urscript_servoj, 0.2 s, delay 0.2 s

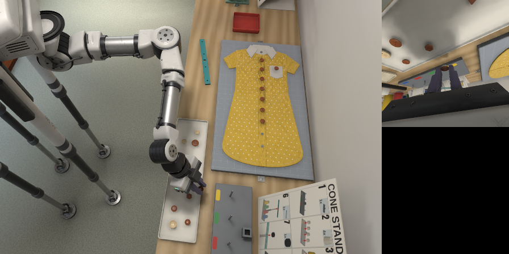R joints 10 93 99 105 -58 -72 -81, 558 -519 66, 39 -37 -84, 68 74 -1, 18. Torso joints 622. Base. Camera 438 -767 984, 16 46 -88, 94 -33 0
servoj([0.1831, 1.6204, 1.7313, 1.8262, -1.0102, -1.2557, -1.4061])
rq_move(213)
set_torso([0.622])
set_base([0.000, 0.000, 0.0000])

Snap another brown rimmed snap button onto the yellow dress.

servoj([-0.0252, 1.6538, 1.7235, 1.8522, -1.0602, -1.1791, -1.2743])
rq_move(255)
set_torso([0.623])
set_base([0.000, 0.000, -0.0005])
